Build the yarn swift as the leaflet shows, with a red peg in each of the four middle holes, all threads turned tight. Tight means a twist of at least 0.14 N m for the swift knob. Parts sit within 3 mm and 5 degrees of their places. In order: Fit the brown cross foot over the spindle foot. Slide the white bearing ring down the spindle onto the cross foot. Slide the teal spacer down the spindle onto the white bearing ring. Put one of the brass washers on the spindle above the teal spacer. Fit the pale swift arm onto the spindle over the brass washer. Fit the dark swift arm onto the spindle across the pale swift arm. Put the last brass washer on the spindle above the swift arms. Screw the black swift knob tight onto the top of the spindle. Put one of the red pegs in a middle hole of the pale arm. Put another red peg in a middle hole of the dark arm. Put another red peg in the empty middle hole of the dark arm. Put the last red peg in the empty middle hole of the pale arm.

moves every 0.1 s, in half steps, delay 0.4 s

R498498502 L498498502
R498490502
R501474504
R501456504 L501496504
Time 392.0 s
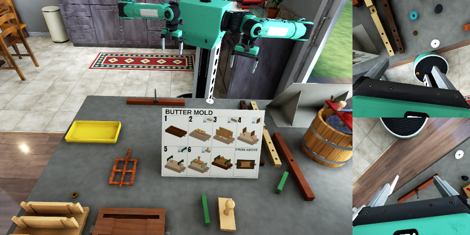C541 R494626553500600500587500451110e421582611 L590628508500600501413500550110e674587546

R501440504
R501442504
R499454504
R498472502
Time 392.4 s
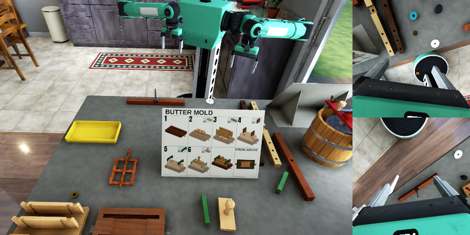C541 R494620553500600501587500451110e422579611 L590628508500600501413500550110e674587546

R498488502
hold
hold
hold
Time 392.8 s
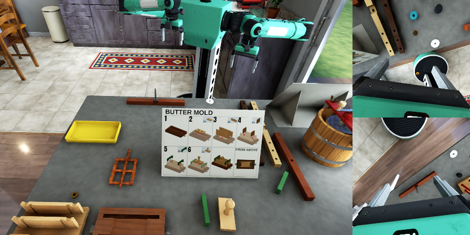C541 R494611554500600501587500451110e423574611 L590628508500600501413500550110e674587546

hold
hold
R499498506
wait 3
B502500501
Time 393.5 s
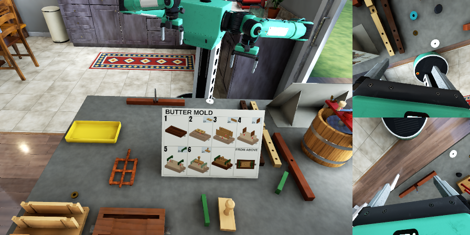C541 R494610554500600501587500451110e423574611 L590628508500600501413500550110e674587546

B506499504
B513498508
B519497511
B526497514
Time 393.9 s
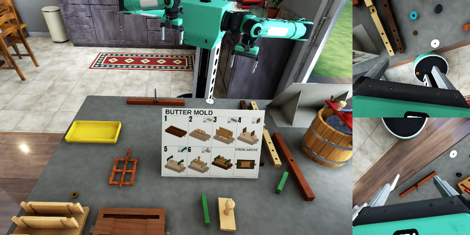C541 R494610554500600500587500451110e423574611 L590628508500600501413500550110e674587546

B531497518
B537496522
B541495525
B546494527
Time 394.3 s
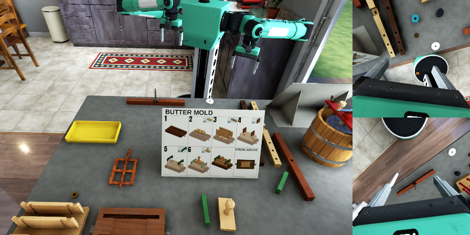C541 R492610545500600501589500454110e420574600 L590628503500600501412500547110e672587543

B549494529
B553494531
B557494533
B559494534
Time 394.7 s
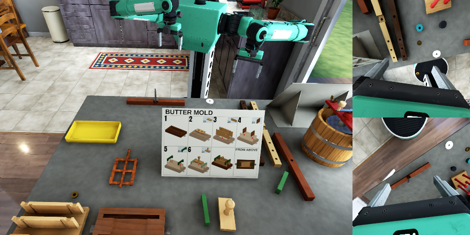C541 R491610526500600501592500461110e414574575 L592628491500600501408500540110e670587538

B560494535
B560494535
B560493535
B559493535
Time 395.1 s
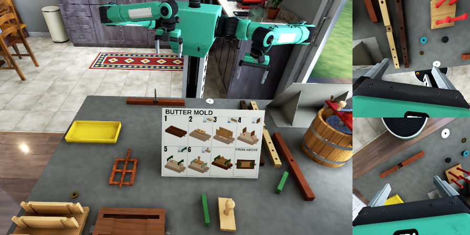C541 R491610499500600501595500470110e409574540 L594628475500600501405500531110e668587529

B558494535
B556494533
B554494531
B550495529
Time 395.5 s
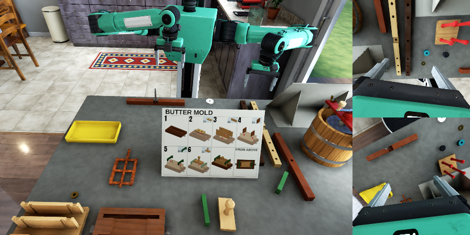C541 R494610471500600501598500481110e408574503 L599628458500600501402500520110e667587521

B547495528
B542495525
B536496521
B531496518
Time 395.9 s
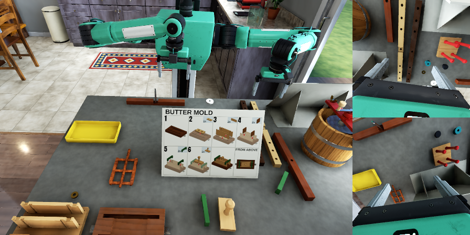C541 R499610446500600501600500491110e411574469 L605628443500600501401500510110e666587512

B525497515
B520497512
B513498508
B507499504
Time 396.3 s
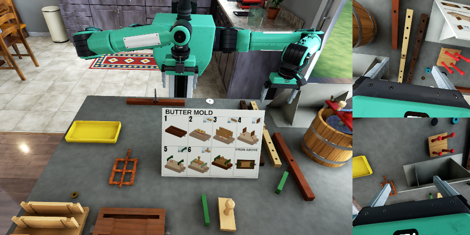C541 R504610429500600501600500497110e414574446 L611628433500600501400500504110e667587506

hold
hold
hold
hold
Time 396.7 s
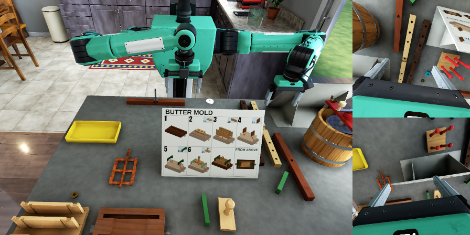C541 R506610422500600501600500500110e416574437 L613628429500600501400500501110e667587504

hold
L504510491
L511522477
L521540459
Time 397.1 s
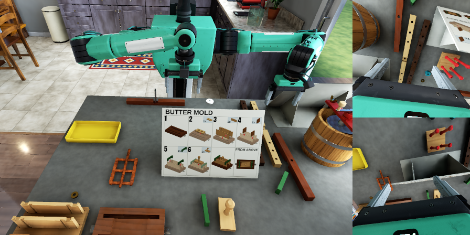C541 R506610422500600501600500500110e416574437 L613628430500600501400500501110e667587504

L529556443
L535566432498498499500
L537570429498498499460
L538572427498498499460e481500450
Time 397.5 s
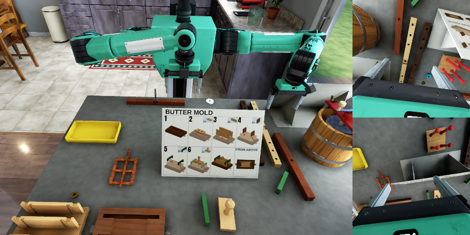C541 R506610422500600501600500500110e416574437 L615633424499600501400499501110e666588502

L538572427499498497460
L537572429
L535574434
L532576442498500499460
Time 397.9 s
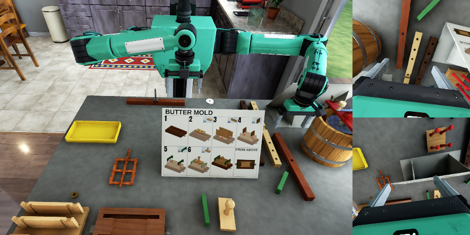C541 R506610422500600501600500500110e416574437 L624649408499600501400499499110e663588492

L525574454498500499478
L514560471e479514466
L505540487
L499516497
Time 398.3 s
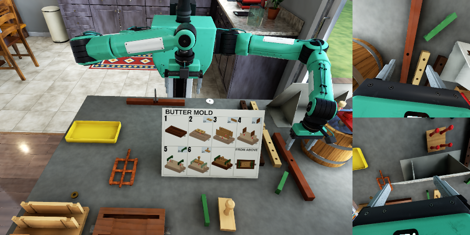C541 R506610422500600501600500500110e416574437 L632666393500600501400500499059e658592480

L499504502
hold
hold
hold
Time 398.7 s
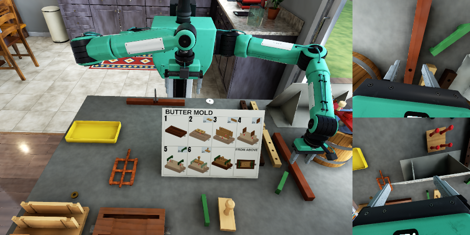C541 R506610422500600501600500500110e416574437 L634676388500600501400500499056e655595475

hold
L497494503
L496494505
hold
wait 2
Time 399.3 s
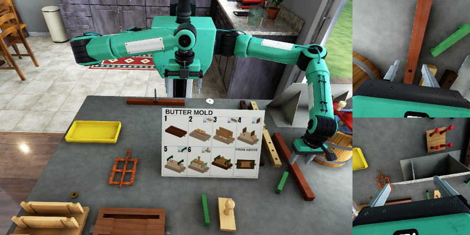C541 R506610422500600501600500500110e416574437 L634677388500600501400500499056e655595475

L495508496498500499500
L492522493
L495536496
L498546499
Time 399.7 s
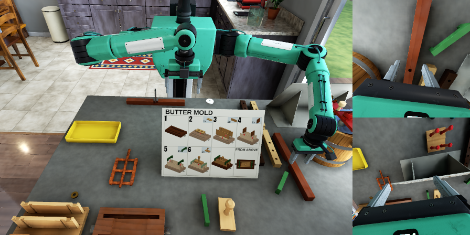C541 R506610422500600501600500500110e416574437 L634676389500600500400500499056e655595476

L497542501
L499532504500500500460
L499516502498500499460
L499502502498500499460
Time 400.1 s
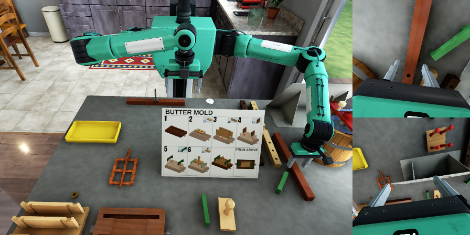C541 R506610422500600501600500500110e416574437 L633684387500600500400500499056e654598473

L499496504500500500465
hold
hold
hold
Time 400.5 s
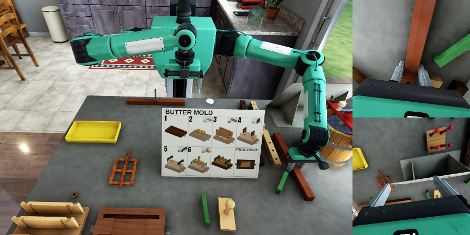C541 R506610422500600501600500500110e416574437 L633689387500600499400500499029e653600472

hold
R481500495500512500500 L497478501
R464504483503528499500 L497454501
R439510469503546499500 L497422501e503468508
R422514458505560498500 L497400501
R411516454505566498500 L496386500
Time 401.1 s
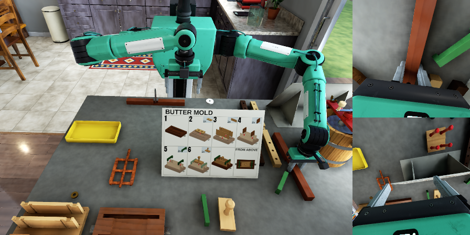C541 R505610421500600501600500496110e415575438 L633688387500600500400500499029e653599473

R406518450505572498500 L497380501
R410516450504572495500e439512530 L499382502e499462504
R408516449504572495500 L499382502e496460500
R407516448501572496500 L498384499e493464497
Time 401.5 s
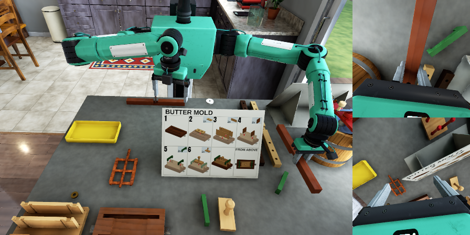C541 R489614412502600504589500455110e402578442 L633668387500600499400500499029e655592476

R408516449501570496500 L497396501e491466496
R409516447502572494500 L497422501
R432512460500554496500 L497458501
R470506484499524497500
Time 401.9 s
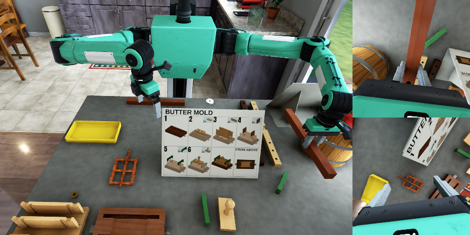C541 R469618400508600505551500414110e389580449 L633642387500600499400500499013e656584478

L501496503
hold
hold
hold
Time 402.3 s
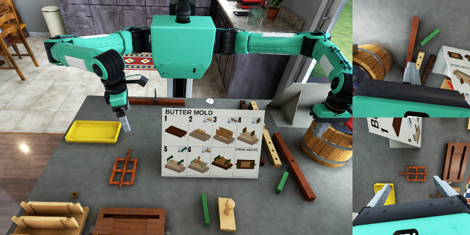C541 R455621391513599502514500401110e382583454 L633631387500600500400500499000e655580478

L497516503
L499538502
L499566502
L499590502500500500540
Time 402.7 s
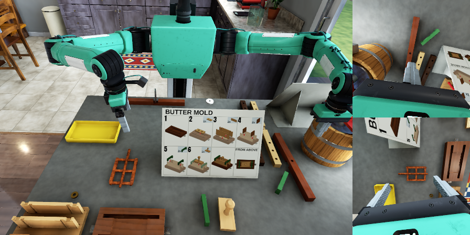C541 R456621392513599502515500401110e382583454 L633631387500600500400500499000e655580478

L499606502500500500540e497532486
L497610501500502500540e494528487
L497604503500502500535e492530482
L499596504
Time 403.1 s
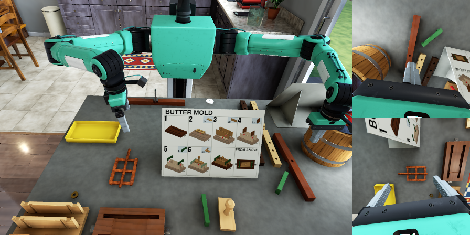C541 R456620392513599502515500401110e382583454 L633646387500600500400500499000e655586478

L499572502
L499546502
L497522503498500499500
hold
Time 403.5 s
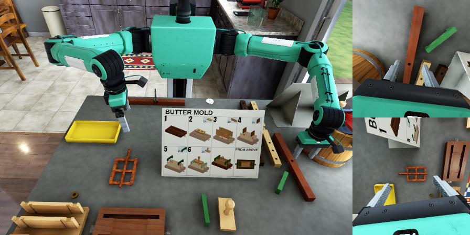C541 R456620391513599502515500401110e382583454 L633670387500600501400500500056e654592475

hold
hold
L503510499
L503524499
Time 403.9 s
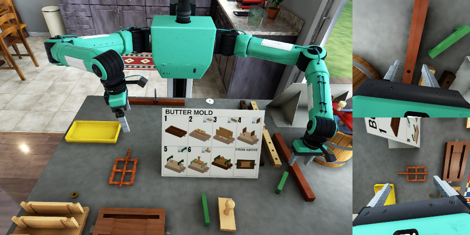C541 R456621392513599502515500401110e382583454 L633677387500600500400500500056e654595474

L500536500
L499544502
L499540502
L499530502500498500460e492510488
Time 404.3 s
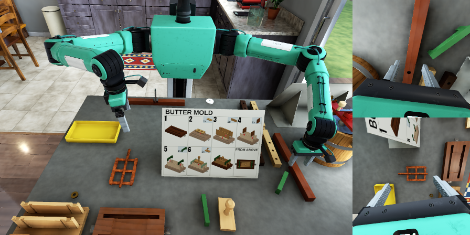C541 R456620392513599502515500401110e382583454 L633679387500600500400500500056e654596474

L499514502500500500460e494502489
L499502502500500500460
L499498504500500500470
hold
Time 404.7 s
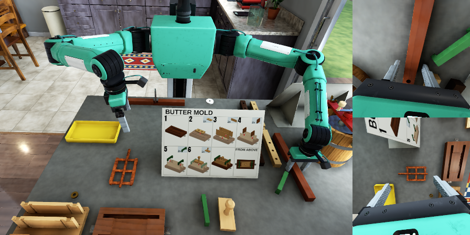C541 R456620392512599502515500401110e382583454 L634688386500600500400500499046e653600472

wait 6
R483512493501512498460 L499478502
R466526482501528498460 L499450502
R443544469500544496460 L497414501
R426558458498556495461 L497386501e506458513
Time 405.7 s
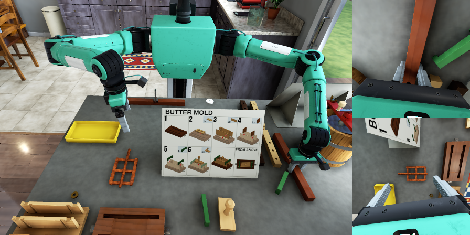C541 R456621392513599502515500401110e382583454 L634689386500600500400500499029e652600471

R416568452498564495500 L497378501e503454510
R413572448498570495500 L497382501
R412570446498570495500 L499410502
R410572445495570496500 L499438502
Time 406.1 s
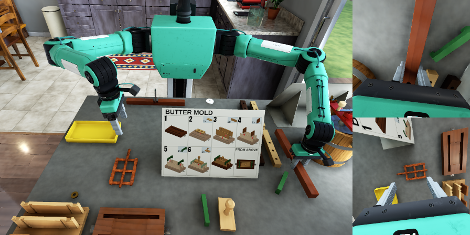C541 R447628386515599498489500401060e377588458 L634676387500600500400500499029e655594475

R411572448494570498500 L499468502
R413572448494568498500 L499488502
R415576449494566498500e505526493
R420582453494562498500e511526489
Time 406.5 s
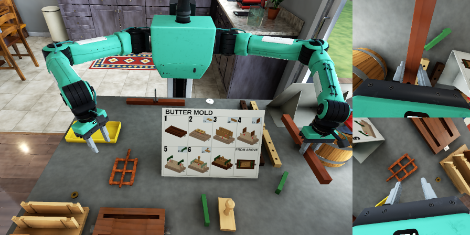C541 R428644373515598489440501420050e373595461 L634654387500600500400500499029e655588477

R434588461494552500500 L499496502e496498494
R451590472496540500500 Le495492491
R472574485496524500500
R487554495497510501500
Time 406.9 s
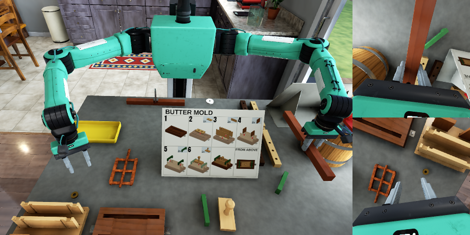C541 R409662361509598480408501460050e373601461 L634652387500600500400500499029e655588477

R496524499
hold
R502498501
R501498503
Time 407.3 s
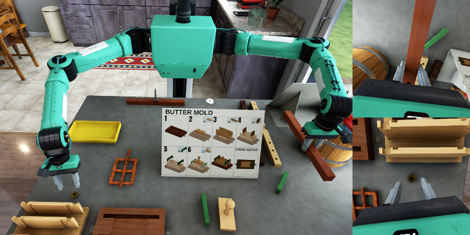C541 R399680356504597476401500485050e375607458 L634652387500600500400500499029e655587477

hold
R504500501
R506502500
R506504500498500499500
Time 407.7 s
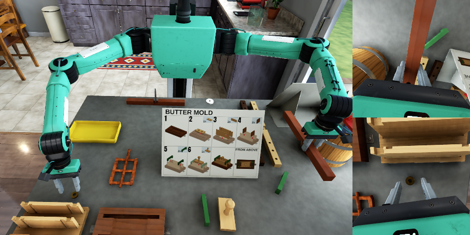C541 R399682356503597476401500486050e376608458 L634652387500600500400500499029e655587477

R506506500
R503508503
R501510503
R499510502
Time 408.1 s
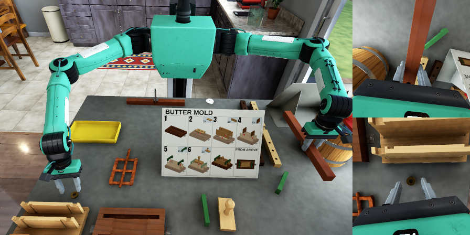C541 R400683355504597475401500486050e376608458 L634652387500600500400500499029e655587477

R499508502
R499508502
R499508502
R499508502
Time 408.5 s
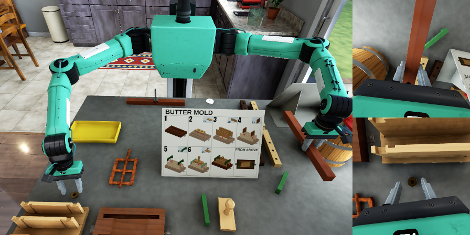C541 R401685355504597475401500486050e377609458 L634652387500600500400500499029e655587477

R499508504
R499508504
R499508502
R499510502
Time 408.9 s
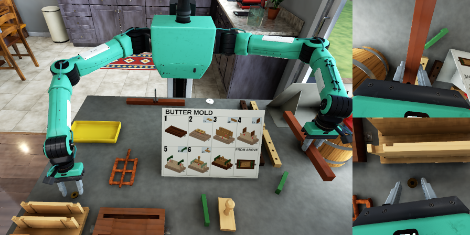C541 R401687355504597475401500486050e377610457 L634652387500600500400500499029e655587477

R499510502
R499508502
R501508503
R501508503
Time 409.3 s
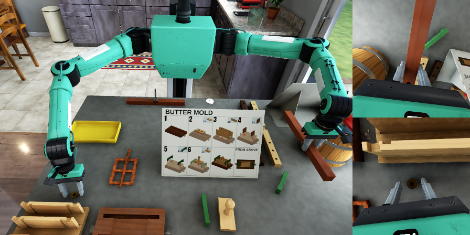C541 R401689355504597475401500486050e377611457 L634652387500600500400500499029e655587477

R499498502
hold
hold
hold
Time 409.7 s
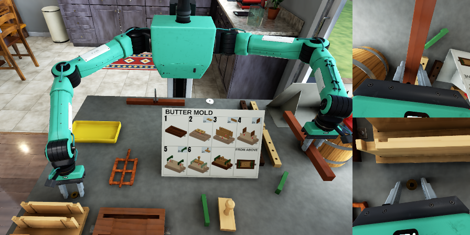C541 R400691355504597475401500486050e378612457 L634652387500600500400500499029e655587477

hold
hold
R501496503500500500488
R501496503500500500460
R499496502500500500461
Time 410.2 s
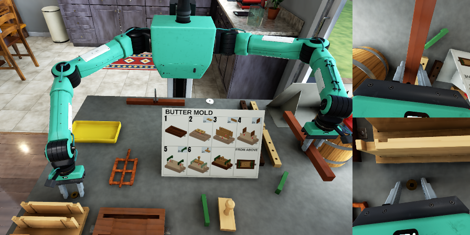C541 R400691355504597475401500486050e378612457 L634652387500600500400500499029e655587477

hold
hold
hold
hold
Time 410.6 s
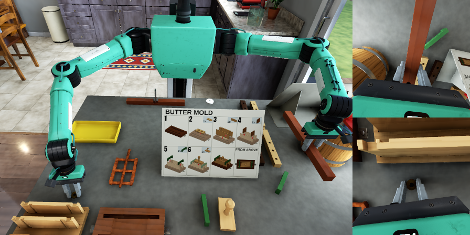C541 R401691355504597475401500486025e378612457 L634652387500600500400500499029e655587477

hold
hold
R501496503
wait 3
R499476502
R499448502
R499416504
R499390504
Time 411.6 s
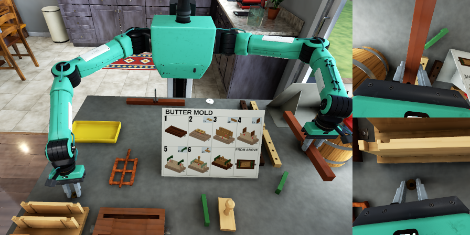C541 R401690355504597475401500486025e378612457 L634652387500600500400500499029e655587477

R501380503
R501386503
R499410502
R499438502
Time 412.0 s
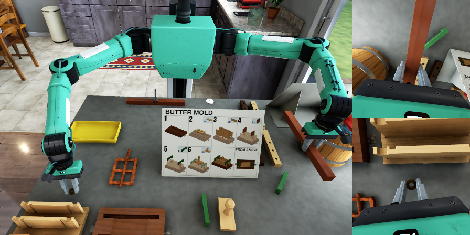C541 R401677355504597475401500486025e375605459 L634652387500600500400500499029e655587477

R499468502
R499490504
hold
R499498502
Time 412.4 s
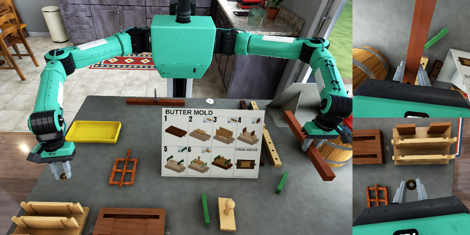C541 R401655355504597475401500486025e374597460 L634652387500600500400500499029e655587477

hold
B494498500
B484495500
B473491500
B463487499
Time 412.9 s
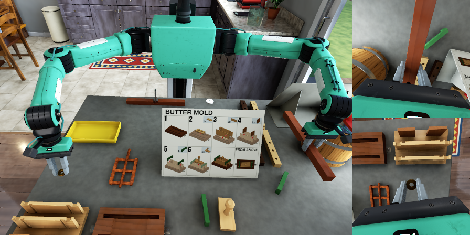C541 R401652355504597475401500486025e374597460 L634652387500600500400500499029e655587477

B454484499
B448482499
B444481500
B440480500
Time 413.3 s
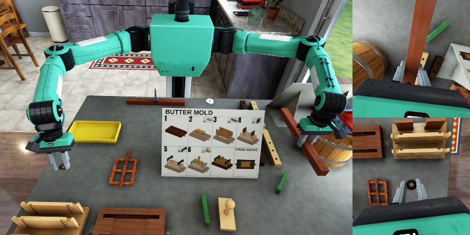C541 R397652367503597475401500486025e370596472 L630652398500600500400500499029e652587489

B440480499
B441480499
B446482499
B452484499
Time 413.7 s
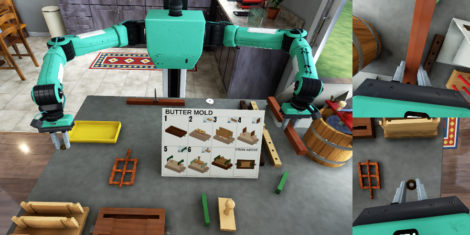C541 R388652391504597475401500486025e362597496 L621652422500600500400500500029e643587513

B461487499
B469490500
B479493500
B490497500
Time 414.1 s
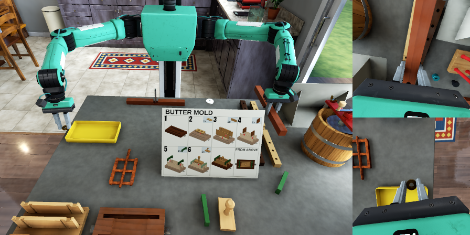C541 R379652417504597475401500486025e354597521 L612651447500600500400500500029e635587536

hold
hold
hold
hold
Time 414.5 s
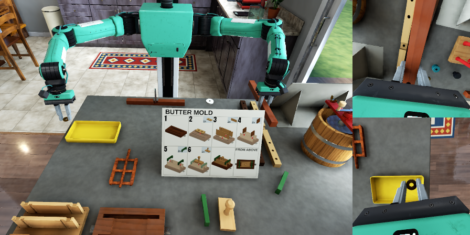C541 R376652427504597475401500486025e351597530 L609651456500600500400500500029e632587546

hold
hold
hold
L477498508
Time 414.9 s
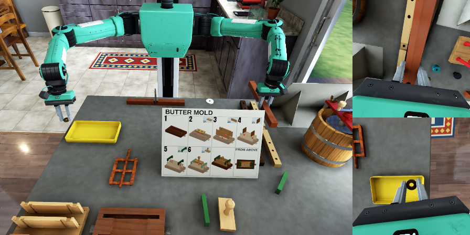C541 R377653426503597475401500486025e350597531 L610652456500600500400500500029e632587546

L452496518
L423494528
L399494534e490490487
L385496537e485488479
